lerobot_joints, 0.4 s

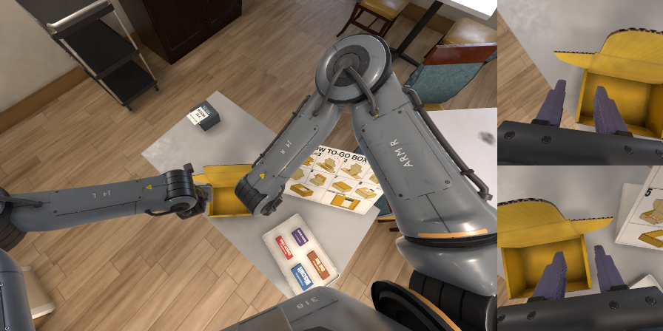R joints 100 6 -134 125 -66 -34 44, 374 -124 1025, 42 -13 -90, -29 -96 0, 40. L joints 91 21 -122 116 -59 -39 -18, 438 87 1024, 45 -3 -89, -29 -95 -11, 40. Torso joints 676. Base. Head -20 69. Camera 212 -19 1704, 34 -13 -93, -35 -94 0
{"right_j1.pos": 99.9, "right_j2.pos": 6.2, "right_j3.pos": -134.2, "right_j4.pos": 124.6, "right_j5.pos": -66.4, "right_j6.pos": -34.1, "right_j7.pos": 43.9, "right_grip.pos": 43, "left_j1.pos": 91.2, "left_j2.pos": 21.1, "left_j3.pos": -122.0, "left_j4.pos": 115.9, "left_j5.pos": -58.8, "left_j6.pos": -38.6, "left_j7.pos": -17.7, "left_grip.pos": 43, "t1.pos": 676.5, "forward.pos": 0.0, "left.pos": 0.0, "turn_left.pos": 0.0, "pan.pos": -20.4, "tilt.pos": 68.8}

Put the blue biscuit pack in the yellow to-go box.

{"right_j1.pos": 99.8, "right_j2.pos": 6.0, "right_j3.pos": -134.1, "right_j4.pos": 124.7, "right_j5.pos": -66.5, "right_j6.pos": -34.1, "right_j7.pos": 44.1, "right_grip.pos": 43, "left_j1.pos": 91.3, "left_j2.pos": 21.2, "left_j3.pos": -122.0, "left_j4.pos": 116.1, "left_j5.pos": -58.9, "left_j6.pos": -38.7, "left_j7.pos": -17.6, "left_grip.pos": 43, "t1.pos": 676.5, "forward.pos": -5.6, "left.pos": 9.3, "turn_left.pos": -1.9, "pan.pos": -20.4, "tilt.pos": 68.7}
